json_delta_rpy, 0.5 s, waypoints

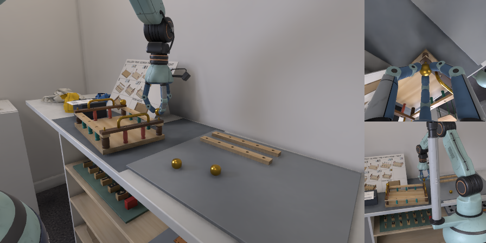R 476 179 111, 0 0 -100, -99 -16 0, 21, tips 0 -17 146, 16 9 146, -17 10 146. Base. Camera 33 -362 284, 69 66 -30, 70 -71 3

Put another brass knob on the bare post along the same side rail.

{"arm": {"position": {"x": 0.3, "y": -0.9, "z": -10.6}, "rotation": {"roll": 0.0, "pitch": 0.0, "yaw": -0.1}, "grip": 0.04, "thumb": {"thumb_x": 0.0, "thumb_y": 10.5, "thumb_z": -4.6}, "index": {"index_x": -12.4, "index_y": -7.6, "index_z": -6.5}, "middle": {"middle_x": 12.1, "middle_y": -7.8, "middle_z": -6.5}}, "base": {"forward": -0.2, "left": -0.2, "turn_left": 0.0}}
